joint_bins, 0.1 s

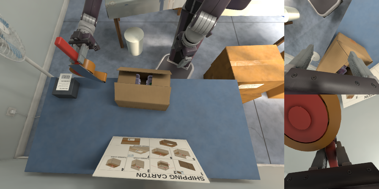R joints 25 65 34 44 -56 -67 40, 706 -305 346, 91 42 0, -41 90 17, 26. L joints -15 31 31 94 25 27 -54, 422 44 269, -4 -18 -98, 72 67 -16, 92. Torso joints 914. Base. Camera 849 106 825, -29 -19 -94, -50 87 -2

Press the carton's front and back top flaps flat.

128 128 128 128 128 128 128 1 131 137 131 110 141 128 100 249 128 128 128 128
